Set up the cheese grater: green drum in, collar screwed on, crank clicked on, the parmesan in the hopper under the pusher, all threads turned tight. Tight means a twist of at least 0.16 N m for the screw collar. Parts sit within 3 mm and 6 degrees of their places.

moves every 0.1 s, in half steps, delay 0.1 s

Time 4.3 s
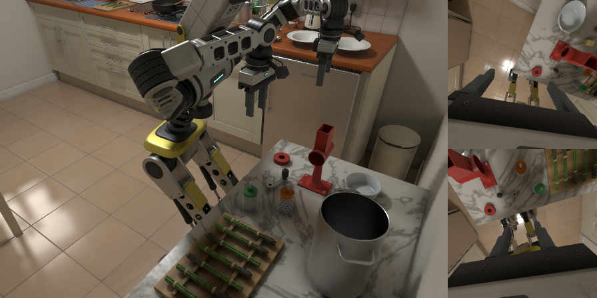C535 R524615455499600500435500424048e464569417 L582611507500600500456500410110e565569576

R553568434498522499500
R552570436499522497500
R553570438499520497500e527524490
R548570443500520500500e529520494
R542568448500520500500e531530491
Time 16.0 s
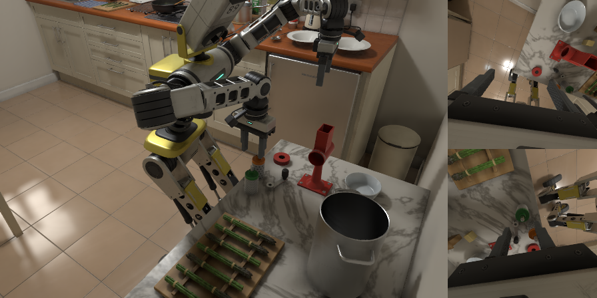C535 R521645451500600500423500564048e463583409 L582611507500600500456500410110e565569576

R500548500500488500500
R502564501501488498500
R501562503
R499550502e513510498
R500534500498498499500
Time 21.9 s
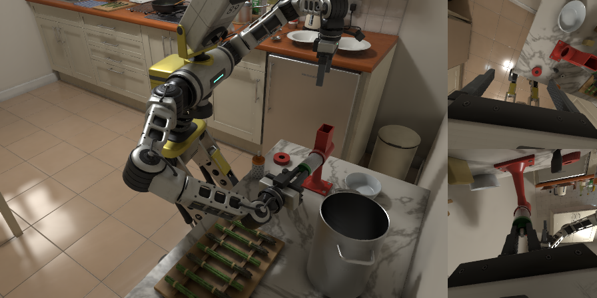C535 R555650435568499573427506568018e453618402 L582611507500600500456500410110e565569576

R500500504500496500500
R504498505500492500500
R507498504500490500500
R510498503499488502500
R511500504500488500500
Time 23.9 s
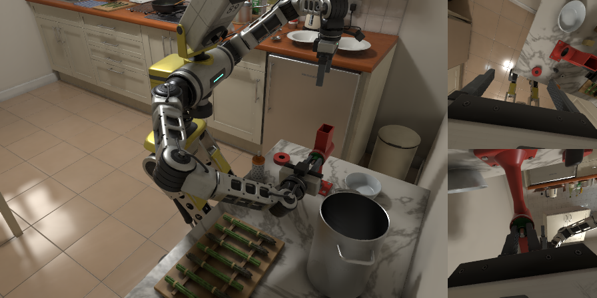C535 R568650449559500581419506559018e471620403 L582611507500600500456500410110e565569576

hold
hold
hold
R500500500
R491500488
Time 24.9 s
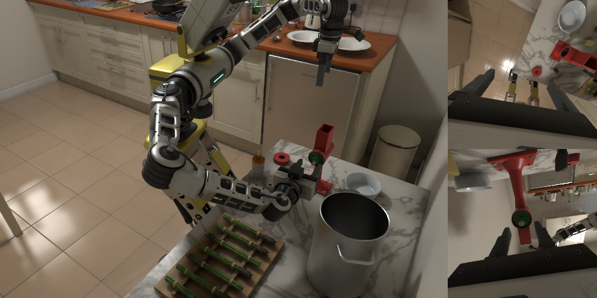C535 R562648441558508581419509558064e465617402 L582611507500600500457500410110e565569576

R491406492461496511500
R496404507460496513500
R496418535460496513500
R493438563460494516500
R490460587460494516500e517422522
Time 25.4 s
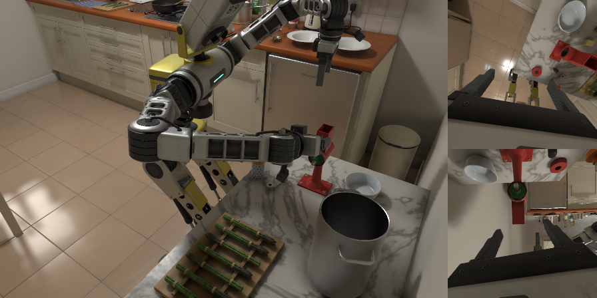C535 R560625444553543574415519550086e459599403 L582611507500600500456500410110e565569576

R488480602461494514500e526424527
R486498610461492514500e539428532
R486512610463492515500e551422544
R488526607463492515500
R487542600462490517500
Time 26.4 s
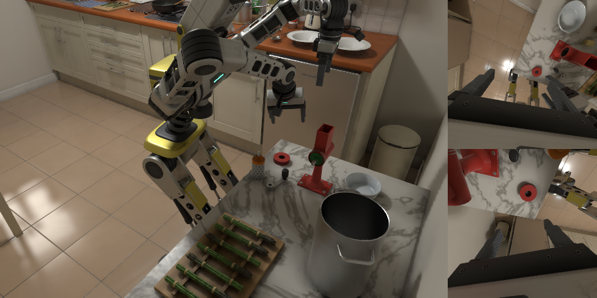C535 R553643491521593529403515520086e488561433 L582611507500600500456500410110e565569576

R493608508467488520500e584514582
R492582498466488522500
R494552494469488521500
R498524496481492512500
hold
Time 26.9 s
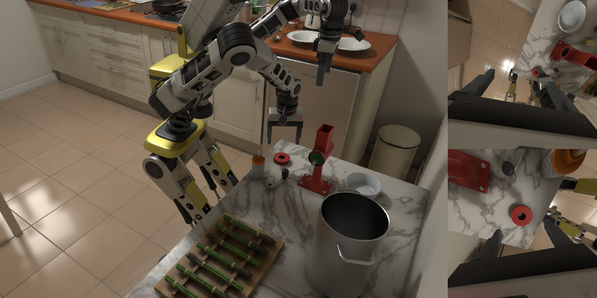C535 R552665492500600501400500506086e509564454 L582611507500600500456500410110e565569576

hold
hold
hold
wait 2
R500510500
R500526500
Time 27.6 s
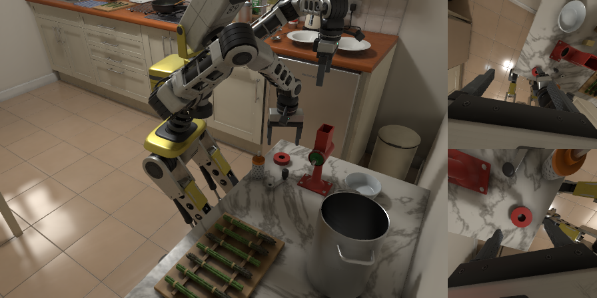C535 R552666492500600500400500506086e510565455 L582611507500600500456500410110e565569576

R500548500
R501562498498500499500
R503560499
R502550501e525534496
R500534500e519532488
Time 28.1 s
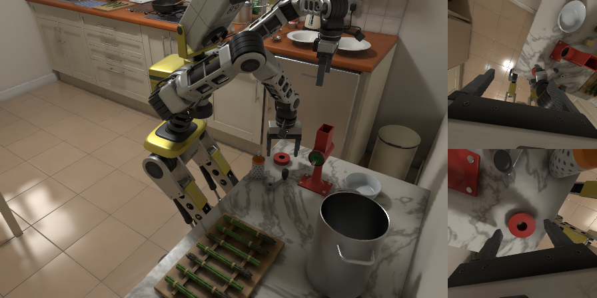C535 R552680492500600500400500506086e517572457 L582611507500600500456500410110e565569576

R501522498e511522490
R500510500e505512496
R500504500e503504499
hold
hold
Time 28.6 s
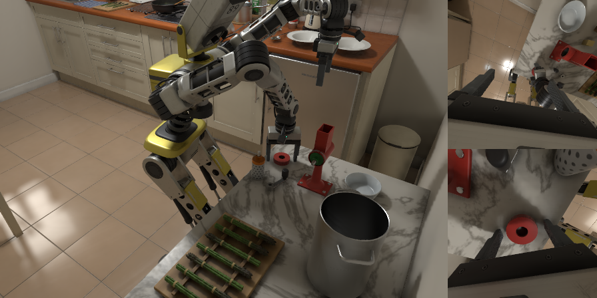C535 R552683492500600500400500506086e518575456 L582611507500600500456500410110e565569576

hold
R500500500500500500460
R500500500500500500460
R500500500500500500460
R500500500500500500460
R500498500500500500490
R500498500500500500490
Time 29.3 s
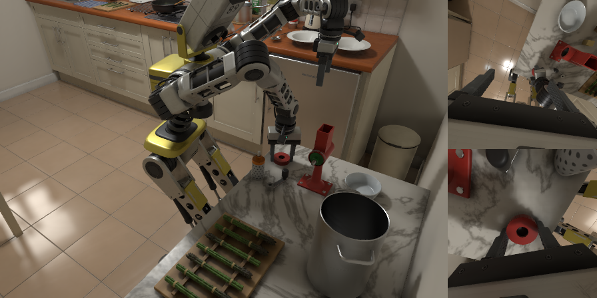C535 R552683492500600500400500506058e518575456 L582611507500600500456500410110e566569576

R500500500500500500490
hold
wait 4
R500484500
R502464501503500499500
R502436504512496491500
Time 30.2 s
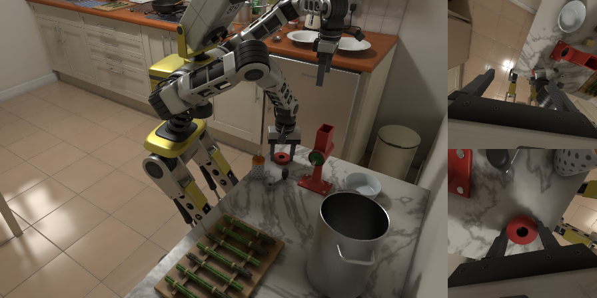C535 R552682492500600500400500506058e518575455 L582611507500600500456500410110e565569576

R502410504525490482500
R500394500530488476500
R496392495530488476500
R488398486528488477500e404490410
R481406473528488477500e398506409
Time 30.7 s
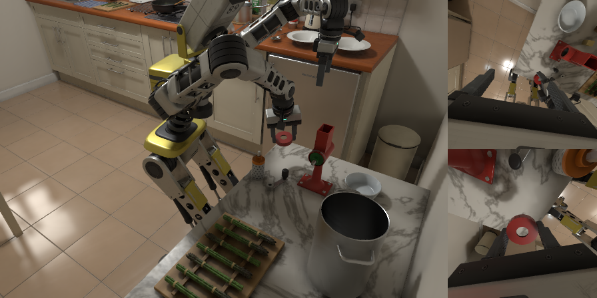C535 R552658492516597521401516500058e501567437 L582611507500600500456500410110e566569576

R474424461529490475500
R465446449529490475500
R458474438527490474500
R455494427527490474500
R464504416528492472500
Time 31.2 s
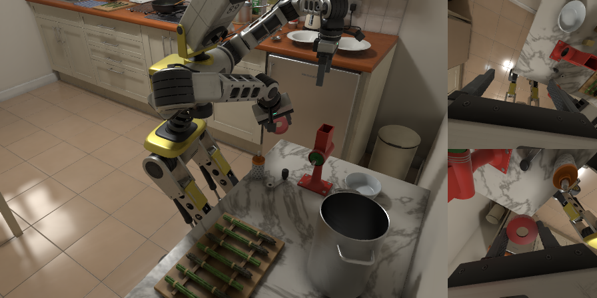C535 R544640480534582546408540497058e470577412 L582611507500600500456500410110e566569576

R481508407526492471500
R507508402525492473500
R532508403524494472500
R554508409525494470500
R566508416524494468500
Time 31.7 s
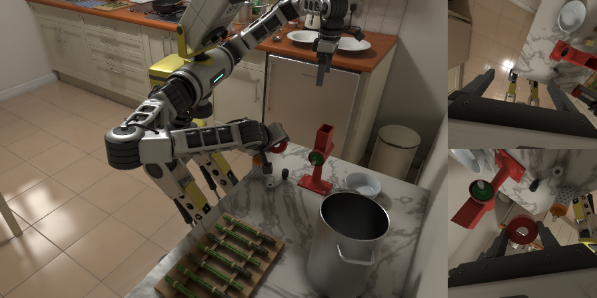C535 R543642453549554568424564505058e446606403 L582611507500600500456500410110e566569576

R571512424524494468500
R566518432524496468500
R549528457524498468500
R530536485524500468500
R519526507522500471500
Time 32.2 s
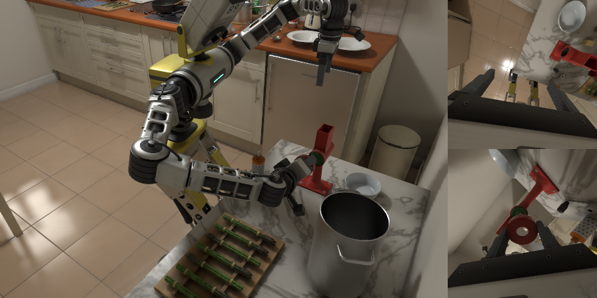C535 R559648437557521580445581519058e460616402 L582611507500600500456500410110e566569576

R518508517517500475500e519548504
R513500517514500480500e506550506
R506500510e500534504
R501500503502500497500
hold
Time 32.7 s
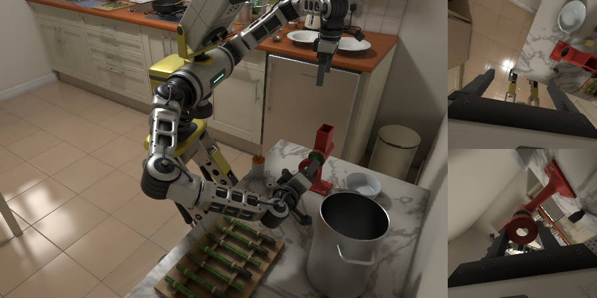C535 R562650440559501581459586529058e462626403 L582611507500600500456500410110e565569576

hold
hold
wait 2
R506500510500498500500
R514500520
R521500531e519516504
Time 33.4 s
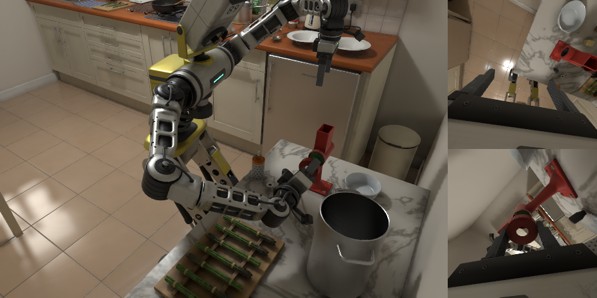C535 R563650441558500581459587529058e462626403 L582611507500600500456500410110e565569576

R523500535500498500500e518520506
R521500531e518520506
R518500525e513516505
R513500522
R511500516506500506500
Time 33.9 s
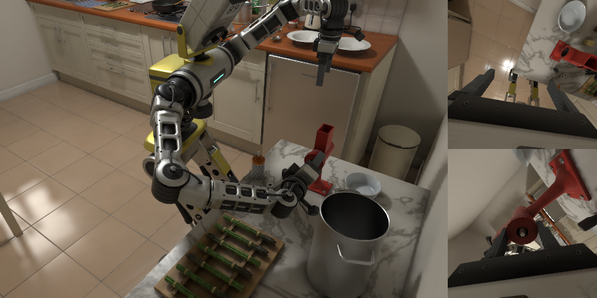C535 R568650449557500582459587528058e467630404 L582611507500600500456500410110e565569576

R507500509527500537500e506504501
R501500503549500571500
R500500500560500587500
R500502500562500591500
R500502500562498591500e511476497
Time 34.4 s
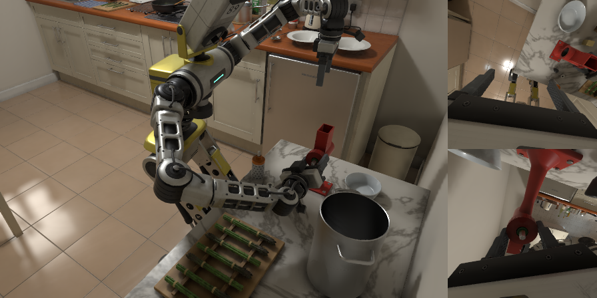C535 R570650451558499582426540553057e468630404 L582611507500600500457500410110e565569576

R500502500562498591500
R500502500562498591500
R499502502562498591500
R499502502562498591500e508474498
R499502502563498589500
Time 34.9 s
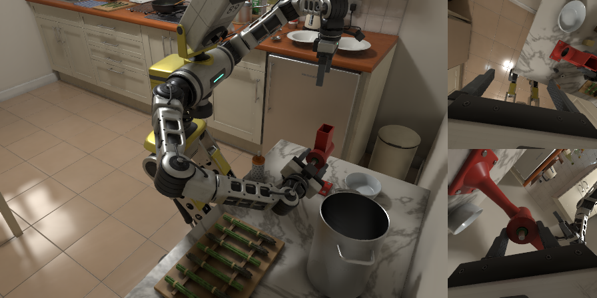C535 R570650451558499581433443548057e470625403 L582611507500600500456500410110e566569576

R499502502563498589500
R499502502563498589500
R499502502563498589500e513478501
R499502502563498589500
R499500502563498589500
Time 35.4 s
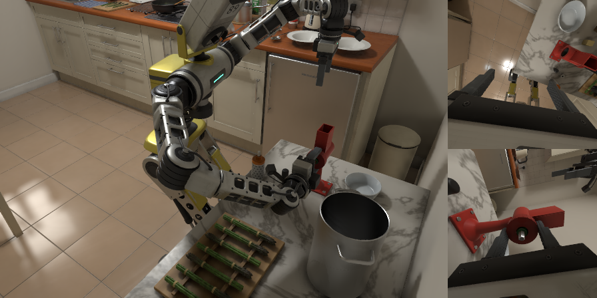C535 R570650451559500581504400497057e473619403 L582611507500600500456500410110e565569576

R499500502565498590500e515478502
R498500503565498590500
R499500502563498589500
R499500502563500589500e506492501
R499500502563500589500e500500500
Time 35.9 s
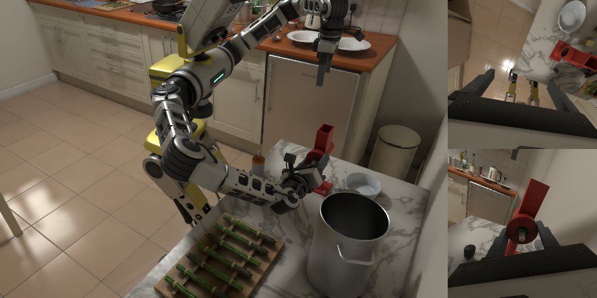C535 R570650451559500581572453448057e476613404 L582611507500600500456500410110e566569576

R499500502563498589500e498504499
R499498502562498591500
R499498502562500591500e498498499
R499498502558500583500e497506498
R499498502537500552500
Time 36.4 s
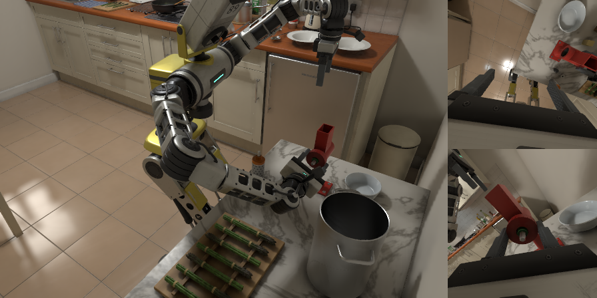C535 R570650451558501581566557452057e476613404 L582611507500600500456500410110e565569576

R500498500514500520500
hold
hold
R500500500500500500510
hold
hold
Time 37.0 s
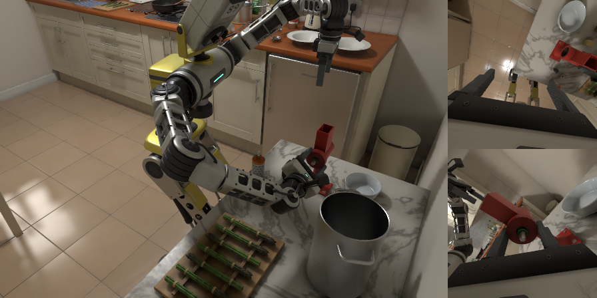C535 R570650451558500581561566456062e476613404 L582611507500600500456500410110e566569576

hold
R500500500495500492500
R500500500474500461500
R500500500451500429500
R500500500439500415500
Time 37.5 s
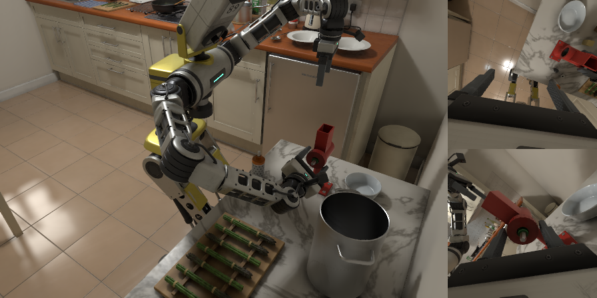C535 R570650451558500581572547449067e474616403 L582611507500600500456500410110e566569576

R500500500437500411500
R500500500438500409500
R501502498438500409500e493522500
R501502498437500411500
R500500500437500411500
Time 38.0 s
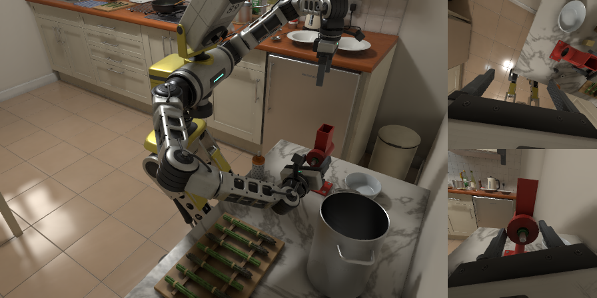C535 R570650451558500581574458447067e472621403 L582611507500600500456500410110e566569576

R498500499439500410500
R500500500439500410500e495520501
R500500500438502409500
R500498500438502409500
R500500500437500411500
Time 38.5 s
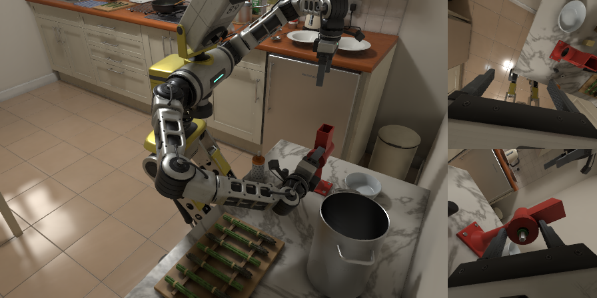C535 R570650451558500581509401493067e470627404 L582611507500600500457500410110e566569576

R500500500437500411500e496516502
R500500500439500410500
R500500500439500410500
R500500500438500409500
R500500500437500411500e495516504
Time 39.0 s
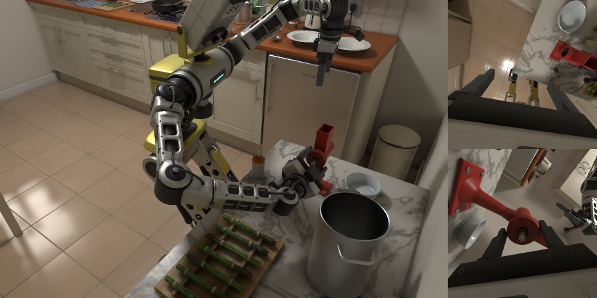C535 R570650451558499582436438545067e468632405 L582611507500600500456500410110e565569576

R500500500437500411500
R500498500438500409500
R500500500438500409500
R500500500439500410500e499518506
R499500502438500412500
